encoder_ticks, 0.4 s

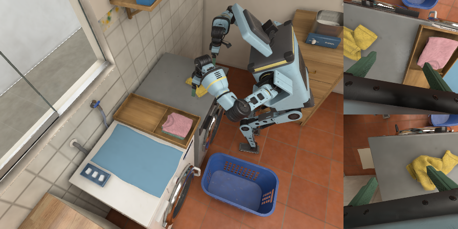R joints 143 13 -83 96 -69 99 -94, 438 1 1018, 0 -1 -100, 0 100 -1, 110. L joints 154 60 -92 102 105 -106 31, 490 343 1065, 13 1 -99, 22 98 4, 104. Torso joints 322. Base. Camera 308 1181 2023, 24 -53 -82, -95 -29 -10
3669,2196,1098,3141,1261,3172,976,110,3796,2728,1001,3208,3243,845,2403,104,322,0,0,2048

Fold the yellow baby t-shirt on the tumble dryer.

3670,2196,1099,3141,1261,3172,975,110,3757,2664,991,3246,3277,890,2332,101,321,0,0,2048
